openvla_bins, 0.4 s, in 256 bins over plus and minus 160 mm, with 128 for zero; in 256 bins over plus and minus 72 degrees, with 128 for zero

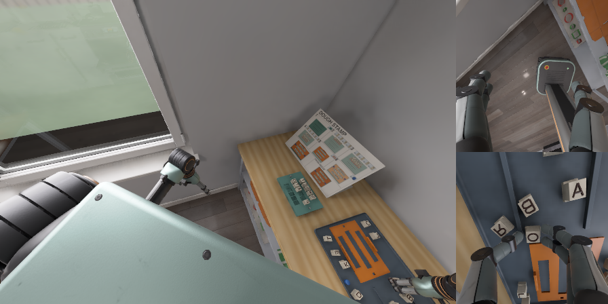R 699 529 617, 0 58 81, -98 14 -10, 29, tips 0 -23 145, 12 22 146, -12 23 146. L -162 167 729, 0 58 81, 92 32 -23, 126, tips 0 75 145, 12 -74 147, -12 -74 147. Base. Camera 844, 0 -58 -81

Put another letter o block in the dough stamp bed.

128 128 128 128 128 128 41 128 131 128 128 125 128 128 125 128 128 128 128 128 128 128 255 128 128 128 128 128 128 128 128 128 128 128 128
